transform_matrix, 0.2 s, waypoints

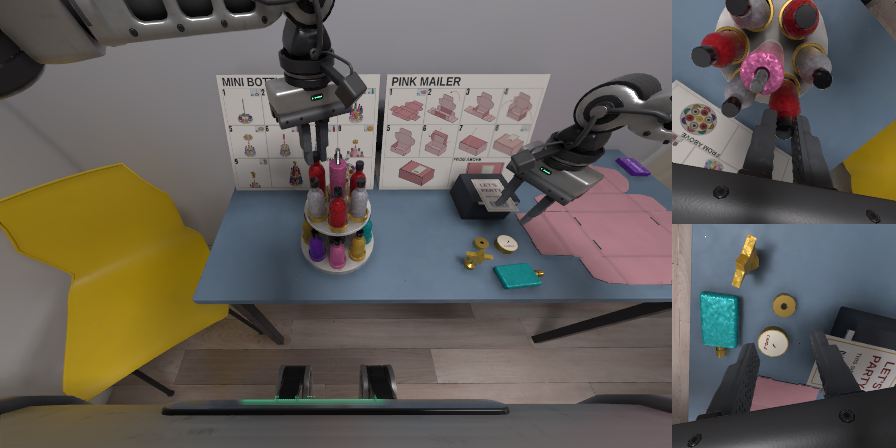R 418 -368 142, 0 0 -100, 89 45 0, 46. L 453 36 247, 0 0 -100, -46 89 0, 15. Base. Head 0 53. Camera 115 0 489, 61 0 -80, 0 -100 0
right matrix: -0.454 0.891 -0.003 0.418 0.891 0.454 0.002 -0.368 0.003 -0.002 -1.000 0.142; gripper: 0.046
left matrix: -0.889 -0.457 0.000 0.453 -0.457 0.889 0.002 0.036 0.000 0.002 -1.000 0.247; gripper: 0.015
base: 0.000 0.000 0.000
head: -0.002 0.919

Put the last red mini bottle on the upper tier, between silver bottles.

right matrix: -0.454 0.891 -0.003 0.418 0.891 0.454 0.002 -0.368 0.003 -0.002 -1.000 0.062; gripper: 0.050
left matrix: -0.892 -0.451 -0.002 0.453 -0.451 0.892 -0.001 0.036 0.002 0.000 -1.000 0.229; gripper: 0.009
